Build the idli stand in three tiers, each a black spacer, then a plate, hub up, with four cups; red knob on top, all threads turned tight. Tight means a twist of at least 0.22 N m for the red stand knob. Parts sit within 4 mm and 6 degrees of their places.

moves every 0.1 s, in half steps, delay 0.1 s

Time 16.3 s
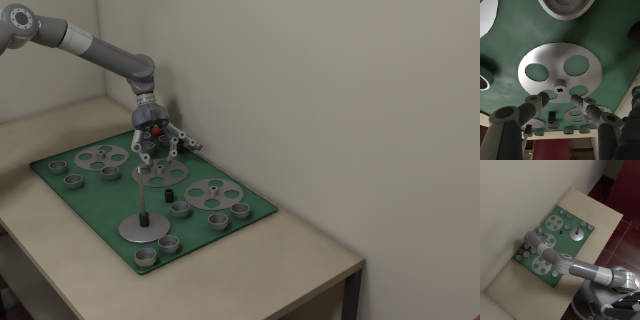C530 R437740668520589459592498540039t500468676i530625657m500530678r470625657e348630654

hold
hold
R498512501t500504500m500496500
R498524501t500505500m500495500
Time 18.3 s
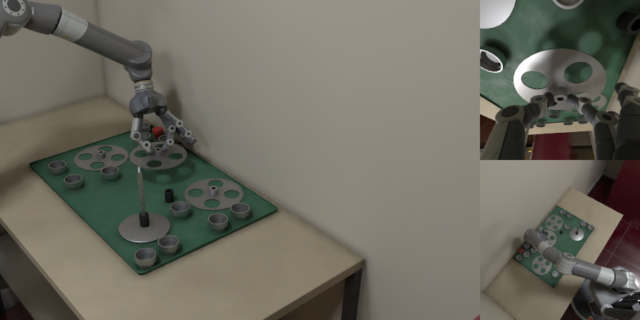C530 R437723665521589460591497541021t500477675i530603672m500522677r470603673e344616651

R500410450i500493503r500495502
R498418442i500495502r500496502
R498426430i500497502r500496502
R498436421
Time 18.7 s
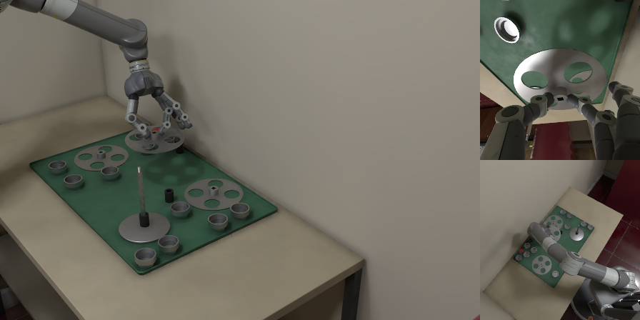C530 R436705652521589460591497541021t500477675i530596676m500522677r470597675e340601645

R498446413
R498456409
R499464402
R496470401
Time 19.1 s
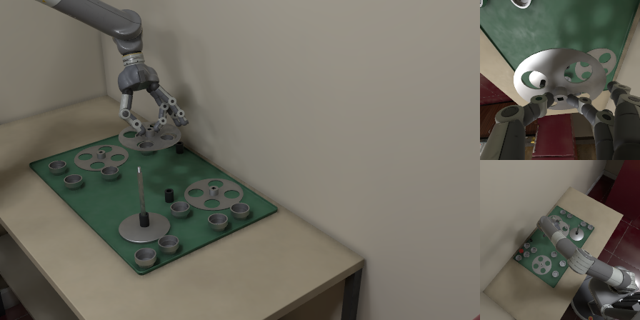C530 R436695632521589460591497541021t500477675i530595677m500522677r470596676e337588635

R496474401e491460463
R496478401e494466464
R496482401e498468463
R498488401500500500500e501472462
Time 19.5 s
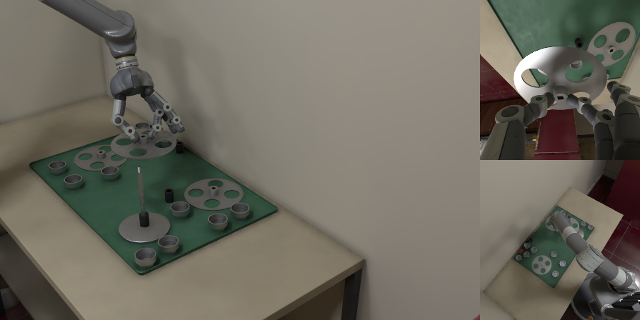C530 R435690610521589460591497541020t500478675i530595677m500521677r470596676e336580627

R499500411
R498514428
R499520454
R498522478
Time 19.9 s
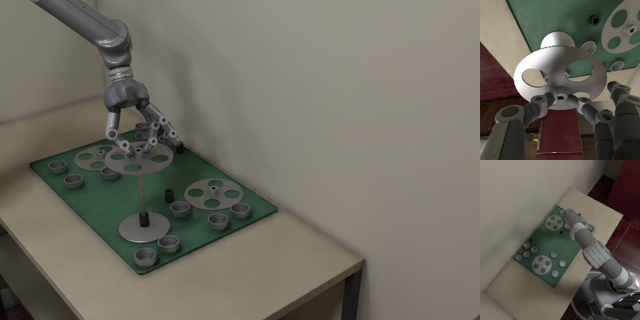C530 R435693594521589460591497541020t500478675i530595677m500521677r470596676e338577621

R498514492
hold
R500500500
hold
hold
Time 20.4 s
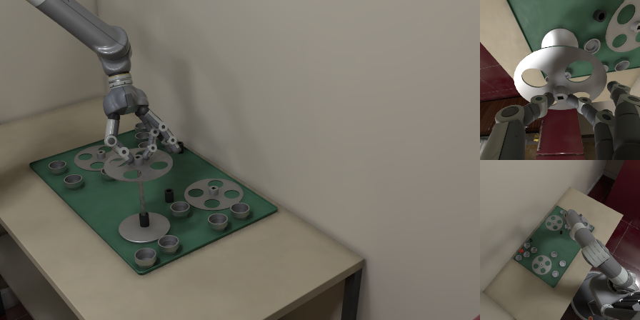C530 R435695593521589460591497541020t500478675i530595677m500521677r470596676e339578622

R498500501
R498504501
R498512501
R500520500
R500524500
